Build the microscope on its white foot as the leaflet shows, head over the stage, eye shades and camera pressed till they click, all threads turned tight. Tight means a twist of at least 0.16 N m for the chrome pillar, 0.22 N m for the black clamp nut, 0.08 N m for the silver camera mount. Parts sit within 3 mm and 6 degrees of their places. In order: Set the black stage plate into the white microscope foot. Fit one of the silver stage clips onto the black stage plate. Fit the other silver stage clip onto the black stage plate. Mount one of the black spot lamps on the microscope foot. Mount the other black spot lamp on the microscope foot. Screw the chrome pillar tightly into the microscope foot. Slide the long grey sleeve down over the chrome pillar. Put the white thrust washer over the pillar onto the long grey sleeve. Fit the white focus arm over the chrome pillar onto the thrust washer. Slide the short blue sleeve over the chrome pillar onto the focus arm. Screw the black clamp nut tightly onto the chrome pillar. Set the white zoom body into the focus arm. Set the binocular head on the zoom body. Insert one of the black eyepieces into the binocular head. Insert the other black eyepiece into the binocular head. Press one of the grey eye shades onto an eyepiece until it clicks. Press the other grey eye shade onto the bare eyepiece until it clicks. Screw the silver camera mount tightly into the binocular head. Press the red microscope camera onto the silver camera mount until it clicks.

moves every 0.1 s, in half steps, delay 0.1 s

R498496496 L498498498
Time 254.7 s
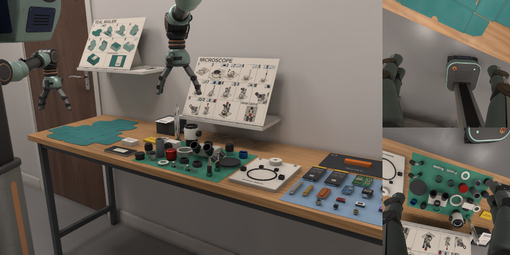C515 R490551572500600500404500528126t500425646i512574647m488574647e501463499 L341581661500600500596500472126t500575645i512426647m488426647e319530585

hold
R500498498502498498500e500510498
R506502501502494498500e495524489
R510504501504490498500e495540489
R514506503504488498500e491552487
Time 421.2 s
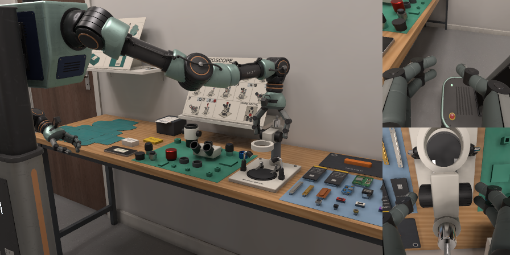C515 R572591566493599492419499558092t500444645i512553647m488553646e504530537 L378612599578547458452500412030t500524645i512477646m488477646e290562561

hold
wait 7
R498498500
hold
hold
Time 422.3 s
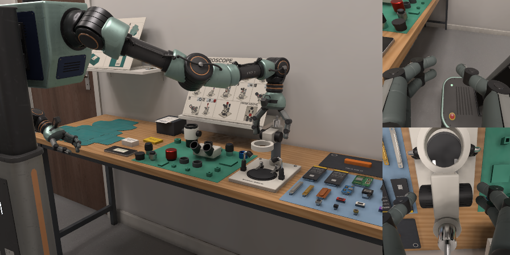C515 R573591565493599492419499558094t500444645i512555647m488555646e504530537 L378612599578547458452500412030t500524645i512477646m488477646e290561560

R498496500
hold
R498492500t500505500i500497499m500495500
R498474498t500513500i500489499m500487500
R494454499i500489499
R473448511504496500500i500487500m500487500
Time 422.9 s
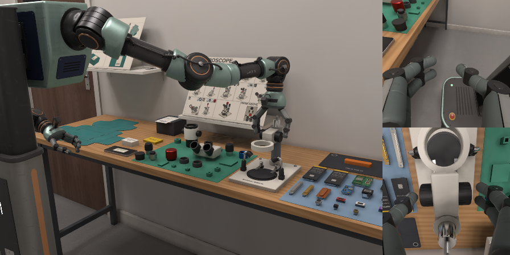C515 R573589566493599492419499558086t500449645i512551646m488551646e505530537 L378612599578547458452500412030t500524645i512477646m488477646e290561560

R449454527506488501500t500504500i500487500m500488500
R436472542510474497500t500503500i500488500m500489500
R432494556515460493500t500505500i500495500m500495500
R437518566521450492500t500510500i500495500m500496500
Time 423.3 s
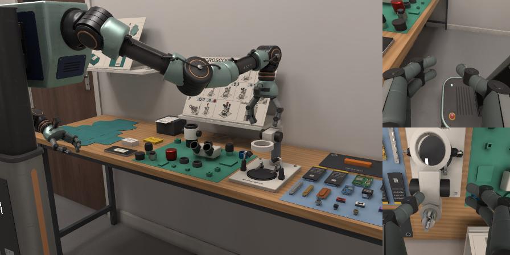C515 R565580571495600495413498550062t500457645i512536646m488536646e503534529 L378612598578547458452500412030t500524645i512477646m488477646e290561560

R451538574525446490500t500505500m500497500
R469556575527446493500t500516497i500486498m500486498
R483568573525450494500t500501500i500499500m500499500
R492578566522456496500t500513498i500491499m500491499
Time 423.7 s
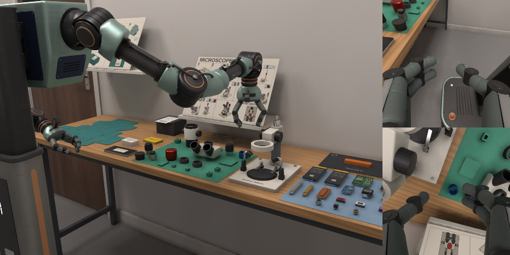C515 R555588586500599510401499514047t500466645i512530646m488530646e499541525 L378612599578547458452500412030t500524645i512477646m488477646e290562561

R498578558518464498500t500497501i500505501m500505501
R498572546514476499500
R496564538510486499500
R493556527506492501500t500497501
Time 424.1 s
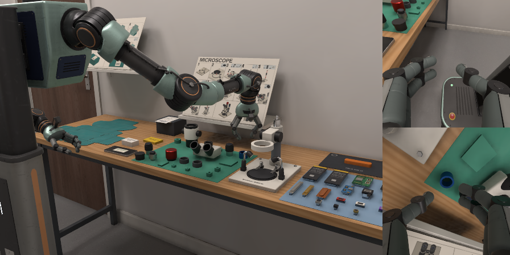C515 R554604599497597523401500488041t500471645i512528646m488528646e494546534 L378612599578547458452500412030t500524645i512477646m488477646e290562561

R492542519
R495522512
hold
hold
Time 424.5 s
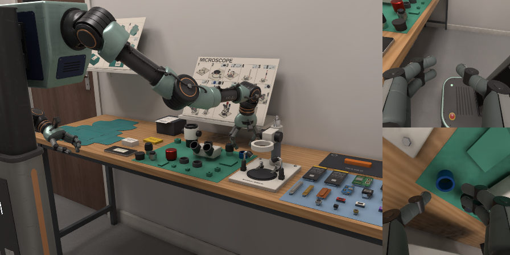C515 R553614604495597526401499484046t500468646i512531646m488531647e493547541 L378612599578547458452500412030t500524645i512477646m488477646e290561560

hold
R498498498
hold
R500498498
R500498498
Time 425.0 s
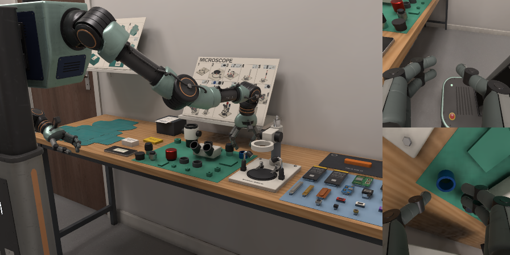C515 R553614604496597526401500484046t500467646i512531646m488531647e493547541 L378612599578547458452500412030t500524645i512477646m488477646e290561560

hold
hold
R498516500500498500500
R498536500
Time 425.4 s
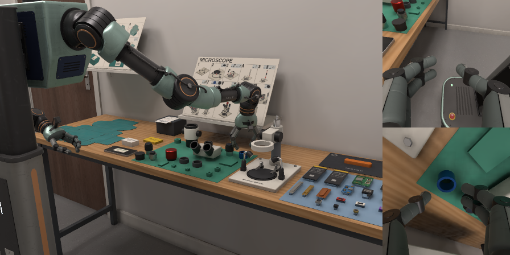C515 R553614604496597526401500484046t500467646i512531646m488531647e493547542 L378612599578547458452500412030t500524645i512477646m488477646e290561561

R496544500
R498538500
R498522498500500498500
hold
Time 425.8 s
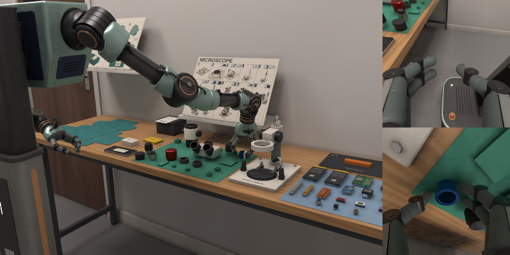C515 R553623604495597526401499484046t500467646i512531646m488531647e492546546 L378612599578547458452500412030t500524645i512477646m488477646e290561561

hold
hold
Rt500504500i500496500m500496500
Rt500505500m500495500
Rt500505500i500496500
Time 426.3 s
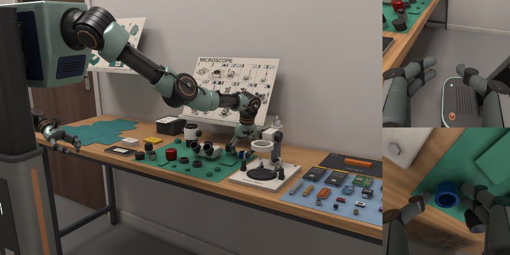C515 R553624604496597526401500483046t500468646i512530646m488530647e492546546 L378612599578547458452500412030t500524645i512477646m488477646e290561560

Rt500505500i500496500m500495500
Rt500505500i500496500m500495500
Rt500505500i500496500m500495500
Rt500505500i500496500m500495500
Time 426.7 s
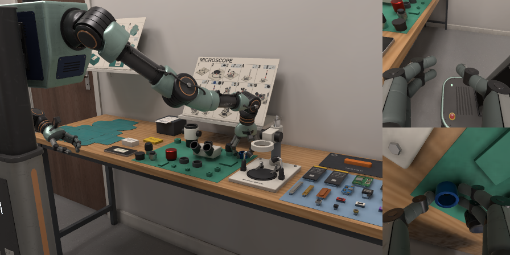C515 R553624604496597526401500483034t500474646i512525646m488524647e492546546 L378612599578547458452500412030t500524645i512477646m488477646e290561560

Rt500500499i500496500m500501500
Rt500503499i500499500m500498499
Rt500510497i500495499m500493498
Rt500516495i500491497m500488497
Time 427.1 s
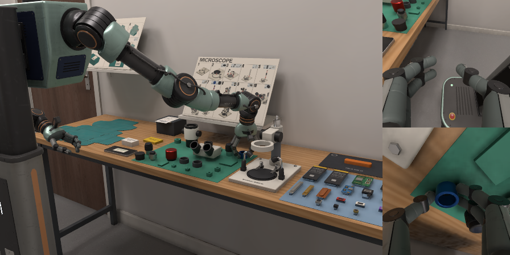C515 R553623604496597526401500483031t500475646i512523647m488523647e492546546 L378612599578547458452500412030t500524645i512477646m488477646e290561560

Rt500518494i500488496m500487496
Rm500486496
hold
hold
R498478500
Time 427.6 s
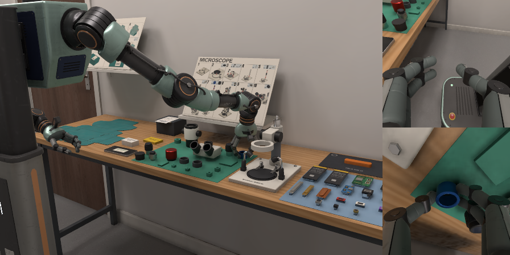C515 R553624604496597526401500483028t500478645i512523646m488523647e492546546 L378612599578547458452500412030t500524645i512477646m488477646e290561560

R498454500
R500424498
R500404498
R500394496
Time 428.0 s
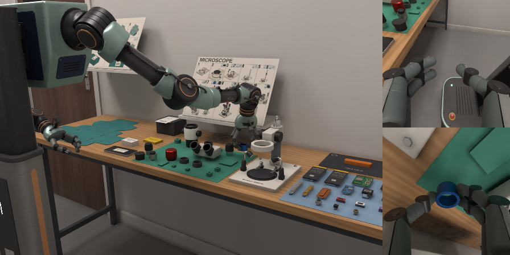C515 R554612604496597526401500484028t500478645i512523646m488523647e492547542 L378612599578547458452500412030t500524645i512477646m488477646e290561561

R507392491
R518396476
R534406461
R547420448
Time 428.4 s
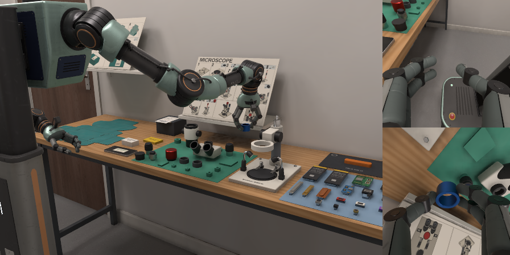C515 R556591601496597525401500484028t500478645i512523646m488523647e497543536 L378612599578547458452500412030t500524645i512477646m488477646e290561560

R556430439
R559434433
R559436433
R559436433498500500500
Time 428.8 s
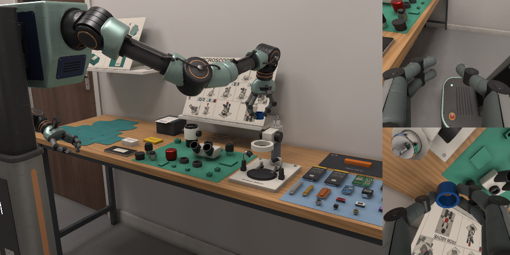C515 R568577588496597526401500483028t500478645i512523646m488523647e504533531 L378612599578547458452500412030t500524645i512477646m488477646e290561561

R554442439
R543462450
R527484464
R516494481
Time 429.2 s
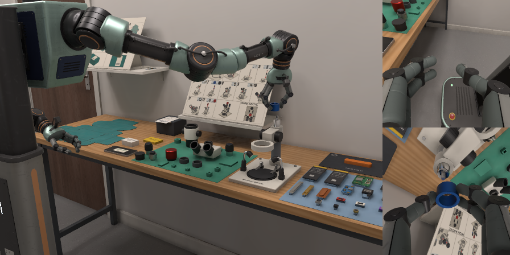C515 R579567576495597525401499483028t500478645i512523646m488523647e508522532 L378612599578547458452500412030t500524645i512477646m488477646e290561561

R505496492
hold
hold
hold
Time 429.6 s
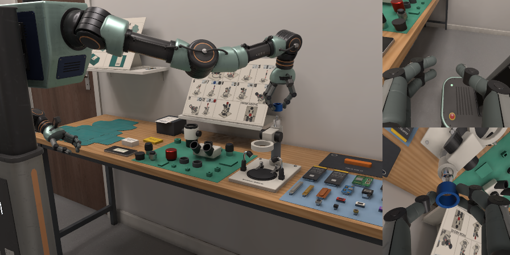C515 R581567575495597525401500483028t500478645i512523646m488523647e509520533 L378612599578547458452500412030t500524645i512477646m488477646e290561561

hold
R496496500
hold
hold
R496496500
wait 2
R496510500
R496526500500500502500
R496534500
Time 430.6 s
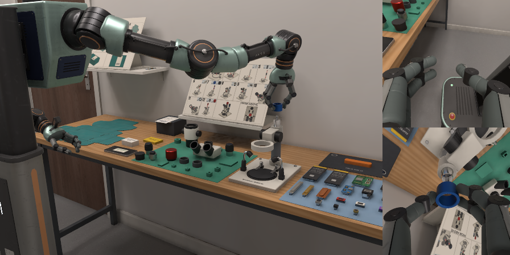C515 R580568575496597525401500483028t500478645i512523646m488523647e509521533 L378612599578547458452500412030t500524645i512477646m488477646e290561561

R496530500
R496524498
R496518498
R496518500
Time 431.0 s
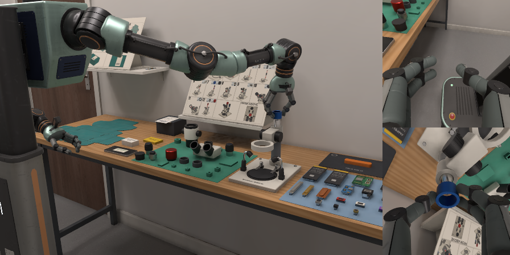C515 R580575575494597525401499483028t500478645i512523646m488523647e508522534 L378612599578547458452500412030t500524645i512477646m488477646e290561561

R496520500
R498522500
R496524500
R496514500
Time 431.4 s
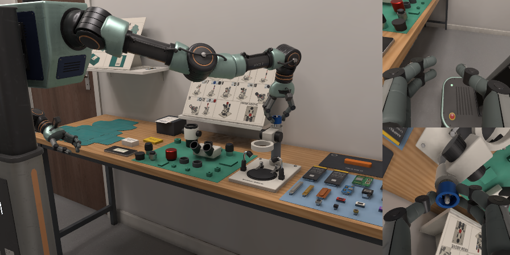C515 R580580575494597525401499483028t500478645i512523646m488523647e508523535 L378612599578547458452500412030t500524645i512477646m488477646e290561561

hold
hold
Rt500512496i500491497m500489497
Rt500504499i500497499m500496499
Rt500499500i500501500m500501500
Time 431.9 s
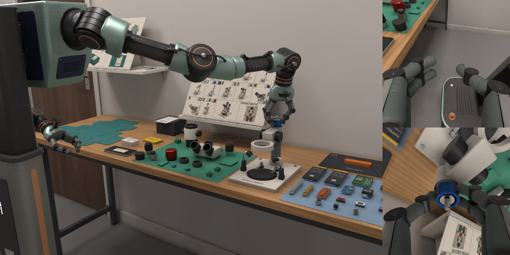C515 R580582575495597525401499483029t500477645i512523646m488523647e508523535 L378612599578547458452500412030t500524645i512477646m488477646e290561561

Rt500498500i500502500m500502500
Rt500497500i500503500m500503500
Rt500496500i500504500m500504500
Rt500494500i500505500m500505500
hold
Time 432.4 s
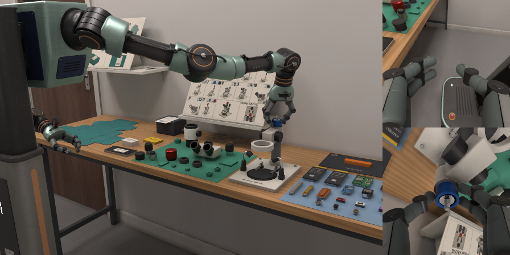C515 R580582575494597525401499483037t500473646i512526646m488526647e508524535 L378612599578547458452500412030t500524645i512477646m488477646e290562561

Rt500497500
hold
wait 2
R498470500t500496500i500504500m500504500
R492446503
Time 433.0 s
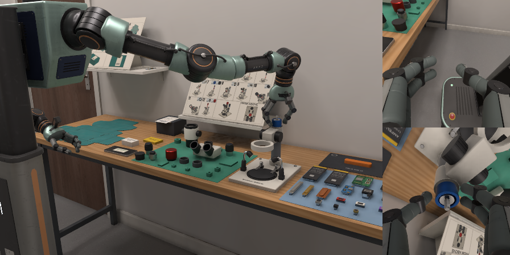C515 R580582575494597525401499483044t500469646i512529646m488530647e508524535 L378612599578547458452500412030t500524645i512477646m488477646e290561561

R473444511498498500500
R448464523496496500500
R424492537496494500500
R407516545494494499500
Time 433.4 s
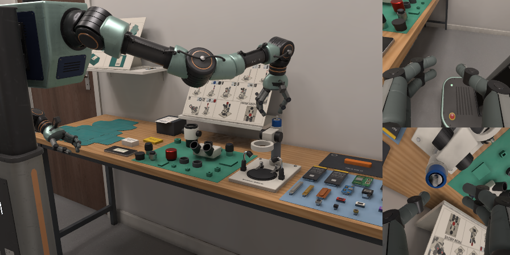C515 R573573579495597523402499482051t500466646i512533646m488533647e507526530 L378612598578547458452500412030t500524645i512477646m488477646e290561561

R401528547494494499500
R401530549494492499500
R401532551494492499500
R401530549494494499500
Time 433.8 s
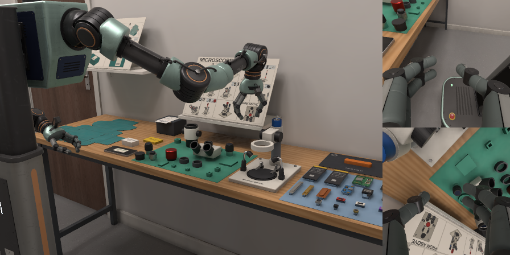C515 R553579589495598518403499477051t500465646i512533646m488533647e502537523 L378612599578547458452500412030t500524645i512477646m488477646e290562561

R401530547494494499500
R403530549494492497500
R403530549494492497500
R401532549494492497500
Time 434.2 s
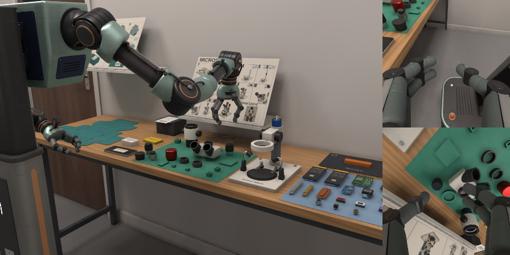C515 R533586599496599513404500472051t500465646i512533646m488533647e494548527 L378612599578547458452500412030t500524645i512477646m488477646e290562561

R403532549494494499500
R405530547494494499500
R403530547494492497500
R401532549494492497500
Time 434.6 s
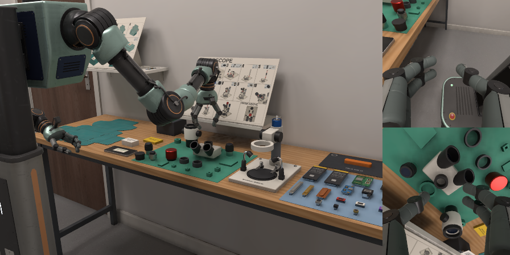C515 R513593609497600508405499467051t500465646i512533646m488533647e480559537 L378612599578547458452500412030t500524645i512477646m488477646e290562560

R403530547492494497500
R403530547492494497500
R403532547494492497500
R409530544494492497500
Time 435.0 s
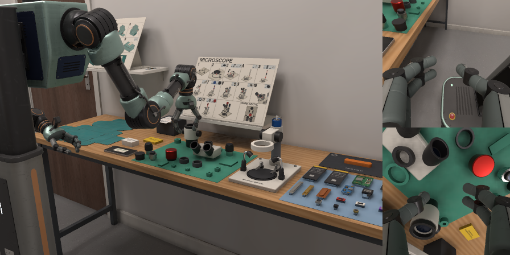C515 R492600620498600503407499462051t500465646i512533646m488533647e460567550 L378612599578547458452500412030t500524645i512477646m488477646e290562560

R428522535496494498500
R447516527496496498500
R473508511
hold
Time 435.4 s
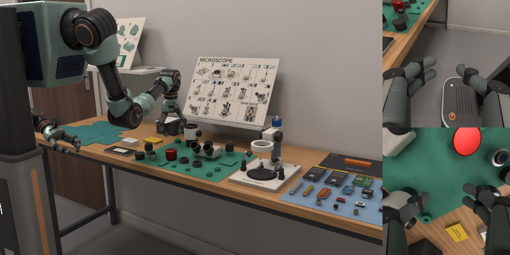C515 R478605627500600499409500459051t500465646i512533646m488533647e443568559 L378612599578547458452500412030t500524645i512477646m488477646e290561560

R500498498
hold
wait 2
R502500498
hold
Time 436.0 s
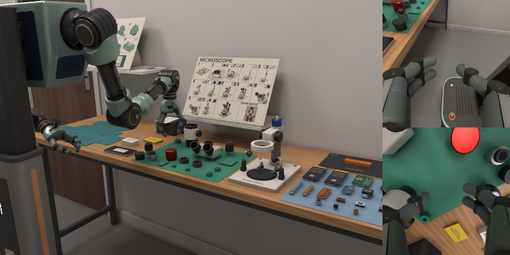C515 R478605627500600500409500459051t500465646i512533646m488533647e442568560 L378613599578547458452500412030t500524645i512477646m488477646e290562561

hold
R500498498
hold
R500498498
B497502500
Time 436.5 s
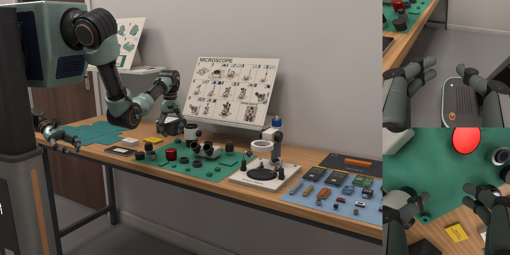C515 R478606627500600500409500459051t500465646i512533646m488533647e442568560 L378612599578547458452500412030t500524645i512477646m488477646e290562561

B487509500
B474517500
B462525500
B456530500
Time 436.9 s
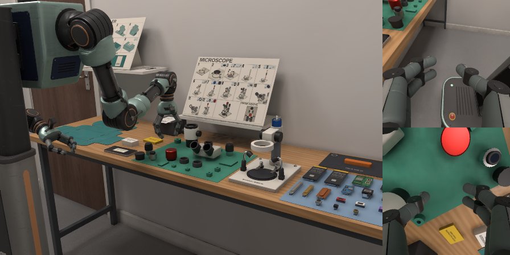C515 R472606623499600499409499459051t500465646i512533646m488533647e437568556 L372613595577547458452500412030t500524645i512477646m488477646e284561557

B453532500
B456530499
B464523499
B476515500
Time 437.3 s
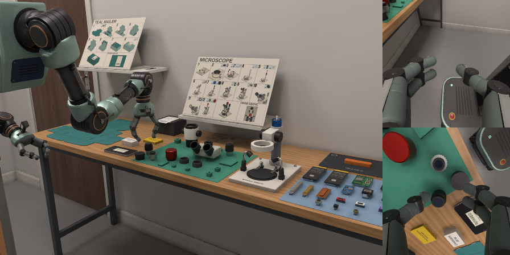C515 R450605612500600500409500459051t500465646i512533646m488533647e416568546 L349612584578547458452501412030t500524645i512477646m488477646e264561547

B489507500
hold
hold
hold
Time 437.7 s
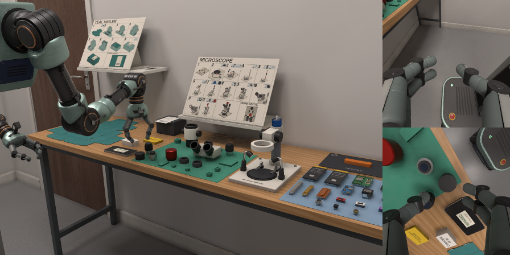C515 R446605609500600500409500459051t500465646i512533646m488533647e410568542 L345612581578547458452500412030t500524645i512477646m488477646e257562543

hold
hold
hold
hold
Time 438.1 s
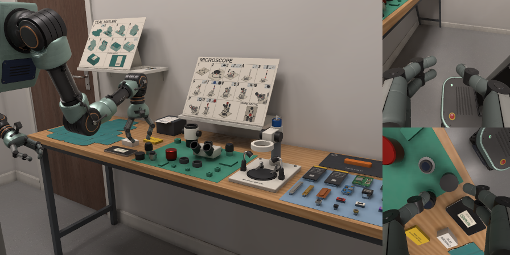C515 R446605610500600500409500459051t500465646i512533646m488533647e410568542 L346612582578547458452500412030t500524645i512477646m488477646e257561544

hold
hold
hold
R496514498
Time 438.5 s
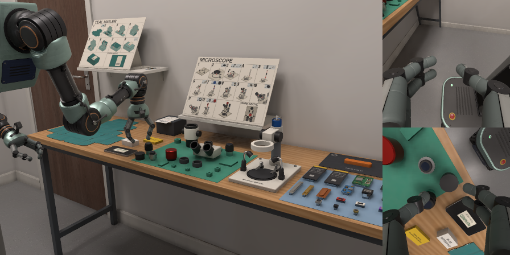C515 R446606610500600500409500459051t500465646i512533646m488533647e410568542 L346613582578547458452500412030t500524645i512477646m488477646e257562544

R494532497
R494538499
R496534500
R498520498
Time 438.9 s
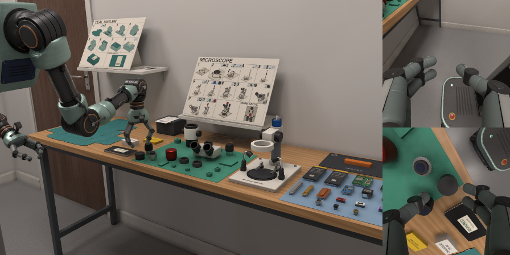C515 R445612610500600500409500459051t500465646i512533646m488533647e409569541 L346612582578547458452500412030t500524645i512477646m488477646e257561544

hold
hold
hold
R498520498
R496540500
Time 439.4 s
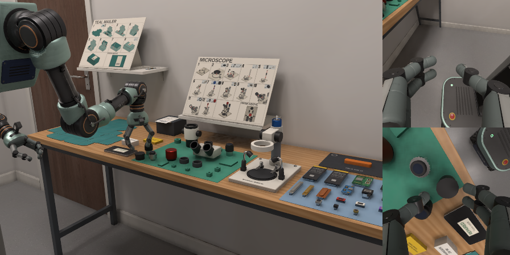C515 R445614610500600500409500459051t500465646i512533646m488533647e408569541 L346612582578547458452500412030t500524645i512477646m488477646e257561544

R496548500
R498542498
R500526498
hold
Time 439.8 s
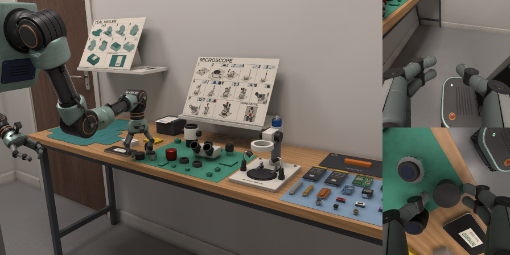C515 R445623610500600499409499459051t500465646i512533646m488533647e408569540 L346612582578547458452500412030t500524645i512477646m488477646e257562544

R500498498
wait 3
Rt500505500i500495500m500495500
hold
Rt500505500m500495500
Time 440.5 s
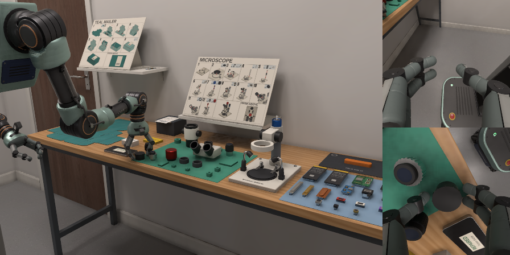C515 R445624610500600500409500459050t500466646i512533646m488533647e408569539 L346612582578547458452500412030t500524645i512477646m488477646e257562544

Rt500505500i500495500m500495500
Rt500505500i500496500m500495500
Rt500505500i500496500m500495500
Rt500505500i500496500m500495500
